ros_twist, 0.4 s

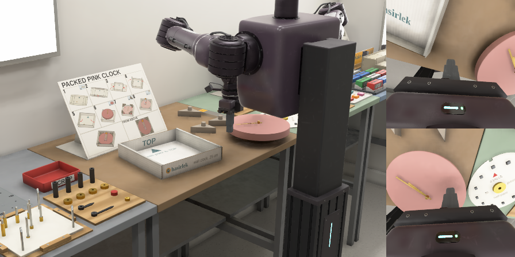R 463 -379 101, 0 0 -100, 34 -94 0, 0. L 363 -102 97, 0 1 -100, 34 -94 0, 0. Base. Camera -1012 1343 802, 69 -64 -33, -67 -74 1

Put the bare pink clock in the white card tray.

right_twist: {linear: {x: -0.001, y: 0.004, z: 0.002}, angular: {x: 0.00, y: 0.00, z: 0.00}}
right_gripper: {position: 0.000}
left_twist: {linear: {x: -0.002, y: 0.006, z: -0.001}, angular: {x: -0.01, y: 0.00, z: 0.00}}
left_gripper: {position: 0.000}
cmd_vel: {linear: {x: 0.004, y: -0.021}, angular: {z: -0.026}}
